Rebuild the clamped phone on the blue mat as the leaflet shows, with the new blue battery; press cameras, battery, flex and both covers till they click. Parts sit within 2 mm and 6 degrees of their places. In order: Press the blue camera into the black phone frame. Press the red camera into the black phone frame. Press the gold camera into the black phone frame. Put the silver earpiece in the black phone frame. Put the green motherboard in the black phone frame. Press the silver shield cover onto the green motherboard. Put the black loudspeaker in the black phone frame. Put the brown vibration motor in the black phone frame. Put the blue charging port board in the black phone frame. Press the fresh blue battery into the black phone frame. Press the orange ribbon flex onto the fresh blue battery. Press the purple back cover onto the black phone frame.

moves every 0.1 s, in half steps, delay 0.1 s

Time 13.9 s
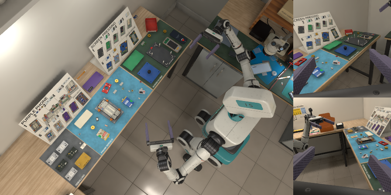C572 R617856442435521427433529568128e711885455 L548868326490524597599495511128e588917245

hold
B500500505
B502500517
B504500533
R496500499 L498500498 B505500547
B506500558
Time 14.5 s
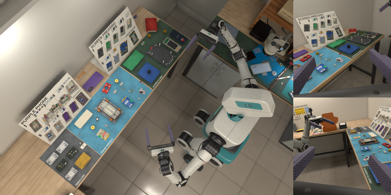C572 R606856437442521421427529562128e698885458 L548868315481524595598495520128e594917238

R498500498 L500500498 B507501565
B507501568
B507500566
B506500560
B505500549
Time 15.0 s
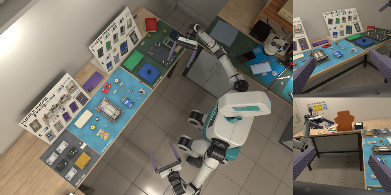C572 R577856417463521409414529542128e661885460 L552868284458524588590495544128e616918222

B504500536
R502498502 B502500520
L500500502 B503500506
R504500503 L500500502 B510500499
B522500499
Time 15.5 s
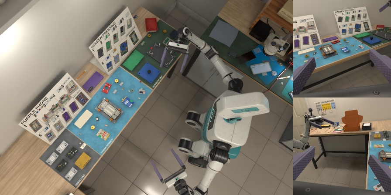C572 R569856411470521407411529536128e649885460 L553868277452524585586495550128e621918219

B534500500
B545500500
B553500500
B559500500
B562500500
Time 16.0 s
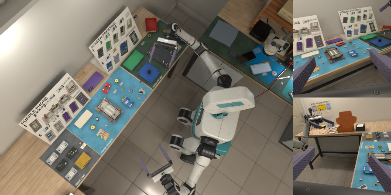C572 R545856419469521407411529536128e626885468 L528868285452524585586495550128e597918227

B563500500
B561500500
B557500500
B550501500
B541501500
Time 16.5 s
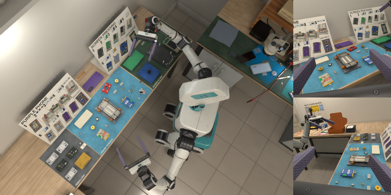C572 R514856430470521407411529536128e595885479 L497868296452524585586495550128e566917237

B531500500
B519499500
B508500500
hold
hold
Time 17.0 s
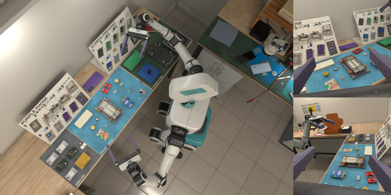C572 R505856433470521407411529536128e586885482 L489868298452524585586495550128e557917240

hold
hold
hold
R504504515502504498460
R508508534503510494460
R518514560506518491460
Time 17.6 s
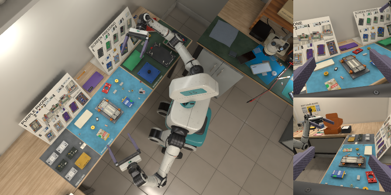C572 R506857435468522408412530538128e589884483 L489868298452524585586495550128e557917240

R528522584510524488460
R539530602513530486460
R548536612513534484468
R556538613513536484500
R560540612513536484500
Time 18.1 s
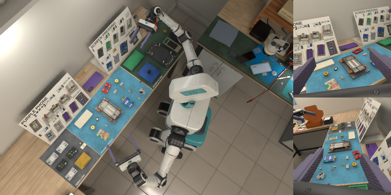C572 R516864461448536422431535563082e612880489 L489868298452524585586495550128e557918240

R560542610515536484500
R560544610515536486500
R561546608515538486500
R558550609517540487500
R550554610517540487500
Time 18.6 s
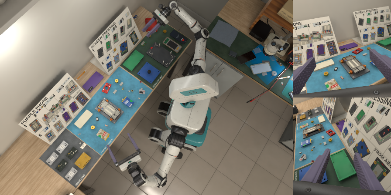C572 R532876492431553451463532587056e640866486 L489868298452524585586495550128e557918240

R541556613517542487500e555446473
R525562616518546489500e534466481
R506564617520546489500
R477564610520546489500
R450560603520546491500
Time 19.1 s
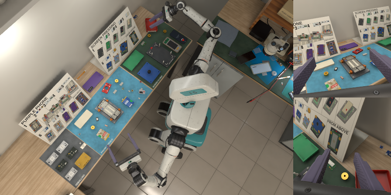C572 R539893523425566491505519598056e647858483 L489868298452524585586495550128e557918240

R428554587517540495500
R418546575517534497500e420602531
R414540564514530498500e405600520
R410528553512526500500e397580509
R425520536508520499500
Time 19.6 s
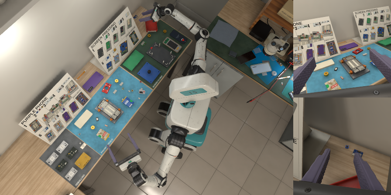C572 R519906545431568524536504593056e624881489 L489868298452524585586495550128e557918240

R448514521506514499500
R472506509
R487502502
hold
hold
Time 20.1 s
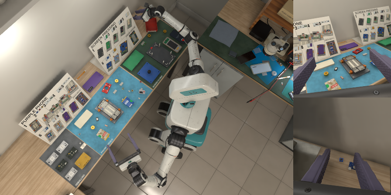C572 R510909549434567532544500590056e615884488 L489868298452524585586495550128e557917240

R486510508500498500467
R475524516500496500500
R469538517500494502500
R473542518502494502500
R484538511
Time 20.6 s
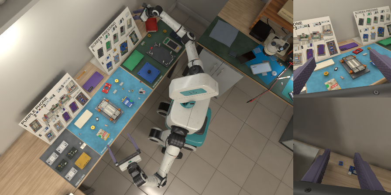C572 R504915552432567530541501591044e607888487 L489868298452524585586495550128e557918240

R495534503
R500532500
R500530500
R500526500
R502520500
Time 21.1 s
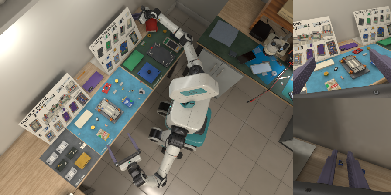C572 R503924553432566530540500592023e607890486 L489868298452524585586495550128e557918240

R500514500
R500512500
R500510500
R500506500
R500506500
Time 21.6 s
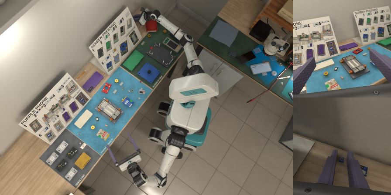C572 R503927553431566530540500592023e608891486 L489868298452524585586495550128e557917240

hold
hold
R500498500
R500492500
hold
R500498500
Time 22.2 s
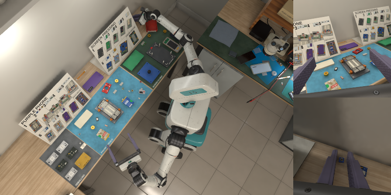C572 R503926553432566530540500592023e608891486 L489868298452524585586495550128e557918240

hold
R500502500500500500477
hold
hold
hold
hold
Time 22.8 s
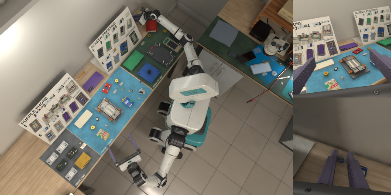C572 R503927553432566530540500592015e608891486 L489868298452524585586495550128e557918240

hold
hold
hold
R500472500
R502446500
R515432494499496496500
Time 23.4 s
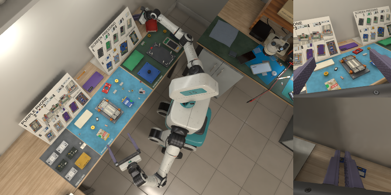C572 R503921553432566530540500592011e607889487 L489868298452524585586495550128e557917240

R531434485497492493500
R556446469496488489500
R577464452494482485500
R587484430493474481500
R585498407492468476500
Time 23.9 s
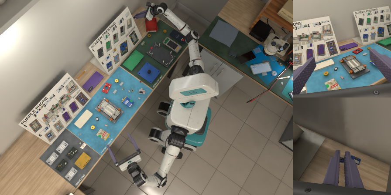C572 R520908542436575519527499596011e621881489 L489868298452524585586495550128e557918240

R566500388494464477500
R540500373494462479500
R513500364495464481500
R491500363498466486500
R473500363498468489500
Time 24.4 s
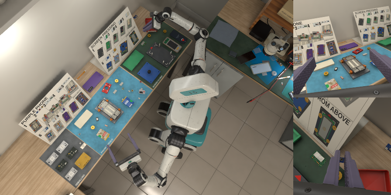C572 R529908509449586499495499600011e631875488 L489868298452524585586495550128e557918240

R458498367497470493500
R449498370499472496500
R445498373500474498500
R438498376500476502500
R436498379498478502500
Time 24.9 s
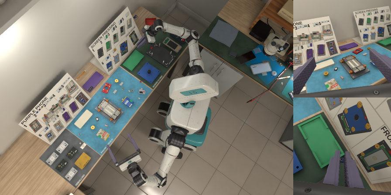C572 R515907473454588486470499595011e612884488 L489868298452524585586495550128e557917240

R435498381497478504500
R433498381497478506500
R433498381497480506500
R433500383497480506500
R433500385497480508500
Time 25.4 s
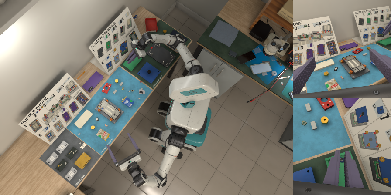C572 R497907440455586475451500587011e586890480 L489868298452524585586495550128e557917240

R433500385494482509500
R433498383492482509500
R435500383492482509500
R435500385494482511500
R435502383492482511500
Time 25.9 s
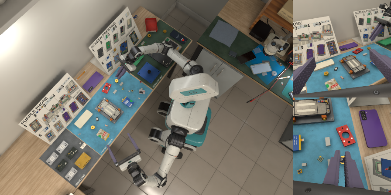C572 R479907408455581462436500577011e565891466 L489868298452524585586495550128e557917240

R437502384490484510500
R439502382490484512500
R441502382490484512500
R443504383490484512500e457508422
R449512394488486510500e466512425
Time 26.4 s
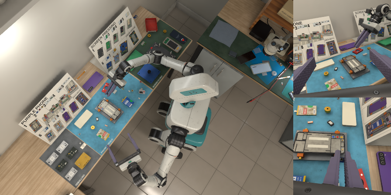C572 R463908375455573448424500565011e550892445 L489868298452524585586495550128e557918240

R457522409488488508500
R468530436492490509500
R480536460495494505500
R491534484
R499526496
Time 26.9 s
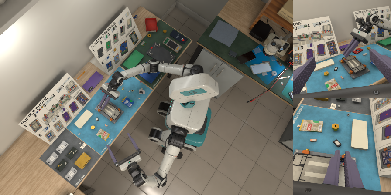C572 R455916358456567440419500559011e547895433 L489868298452524585586495550128e557917240

R500514502
hold
hold
hold
R502502500500500502500
R504504499498502502500
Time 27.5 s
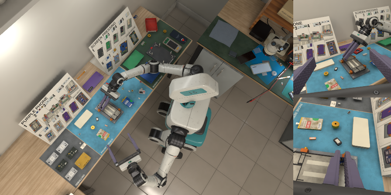C572 R456918358456567440419500559011e547896434 L489868298452524585586495550128e557918240

R504508499
R500510500
R500510500
R500508498
R502510500502500498500
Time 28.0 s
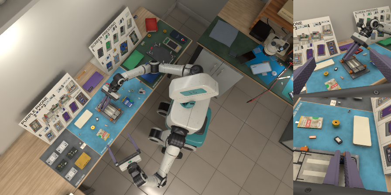C572 R456920358455566440420500560011e548898434 L489868298452524585586495550128e557918240

R502516502
R501526504505500497500
R503534505505500493500
R503538505
R501534504
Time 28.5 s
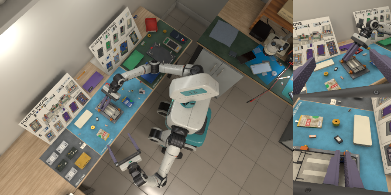C572 R456920358455566440420500560011e548898434 L489868298452524585586495550128e557918240

R502518502503500496500
R500504500500500500510
R500500500500500500506
hold
hold
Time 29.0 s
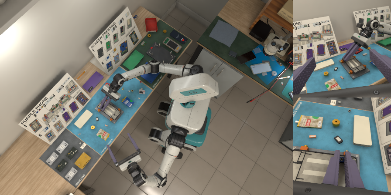C572 R456920358455566440420500560021e548899435 L489868298452524585586495550128e557918240

hold
R500498500
hold
hold
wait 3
R500484500
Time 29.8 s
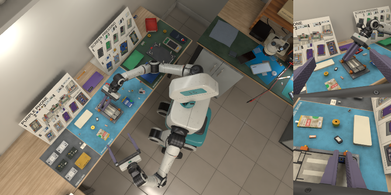C572 R456920358455566440420500560017e548898434 L489868298452524585586495550128e557917240

R502466502500500500539
R508454514
R515454531
R527466555502500498500
R539478578e529508558
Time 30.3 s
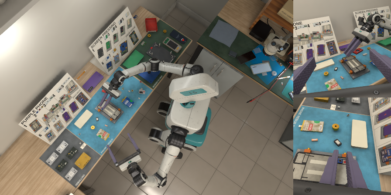C572 R459910363455566440420500560040e549894441 L489868298452524585586495550128e557918240

R550488596e543518570
R558498609502498498500e554518578
R562502614503498496500
R562502614
R560502614503498496500
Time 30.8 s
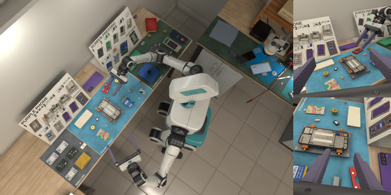C572 R473908391456568442420499560056e564899461 L489868298452524585586495550128e557918240

R559502616
R561502616503500496500
R562502614503500496500
R562502614503498496500
R559502616503498496500
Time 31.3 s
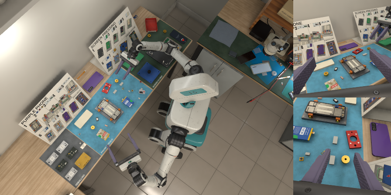C572 R490908423457570443420499560056e585897477 L489868298452524585586495550128e557918240

R559502616503500496500
R562504614503500496500e564488527
R562502614e559486522
R560502614503500496500e553480519
R560502614505500497500e546478516
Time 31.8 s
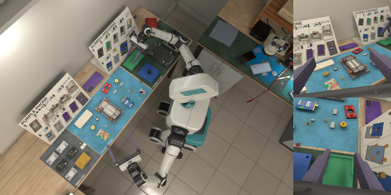C572 R507908455459572444420500560056e602893485 L489868298452524585586495550128e557918240

R560500614
R559502616503500496500
R560504612503500496500
R554504601
R546504587504500499500
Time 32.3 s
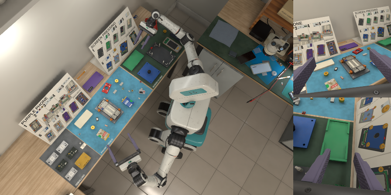C572 R523909486460574446420500560056e610887488 L489868298452524585586495550128e557918240

R532504562
R520504540503500496500
R509502520
R501502504
hold
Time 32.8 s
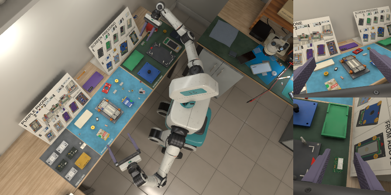C572 R529909499461575447420500559056e609884488 L489868298452524585586495550128e557918240

hold
L504504515498504500460
L511510532496508497460
L518520558493514495460
L525528581489520494500
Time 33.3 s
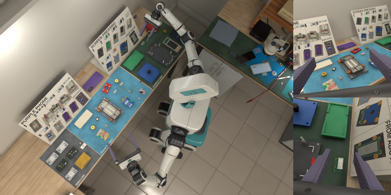C572 R529909498461576447420500559056e609885488 L490869303456526586588495546122e556916240

L531534603487526494460
L535538614485530493466
L537540616483530495500
L535538614485528495500
L530532597486524498500e462408473
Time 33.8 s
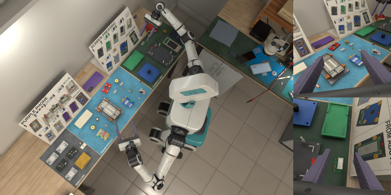C572 R529909498461576447420500559056e609885488 L499880333481541589597494523069e547902234

L524526575490520498500e462422487
L520522562492516499500e448476521
L521522569492518501500e425528560
L528530594487524502500e400544598
L535538614484528501500e391534623
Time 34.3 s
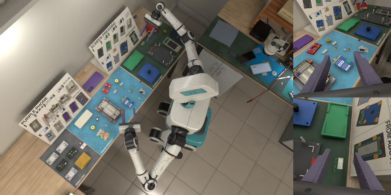C572 R529909498461576447420500559056e609884488 L506887355499551586600494504056e529898245

L538540620481530503500e402518635
L538540618483530505500
L538540618483530507500
L538540618483530507500
L538540620484530509500
